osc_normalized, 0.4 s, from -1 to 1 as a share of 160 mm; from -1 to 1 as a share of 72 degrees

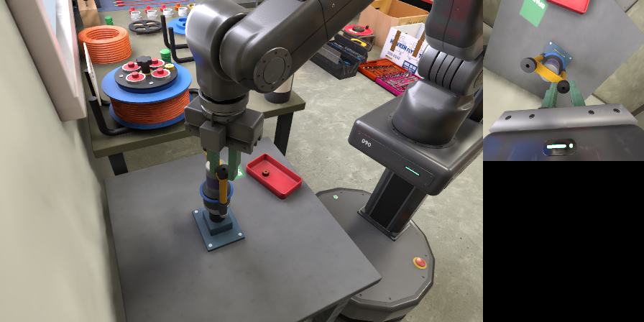R 607 -112 906, 0 0 -100, -45 89 0, 24. Base. Camera 818 179 1265, -47 -55 -69, -78 62 4

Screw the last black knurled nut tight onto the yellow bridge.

[0.000, -0.004, 0.000, 0.000, 0.000, -0.230, 0.99, 0.000, 0.000, 0.000]
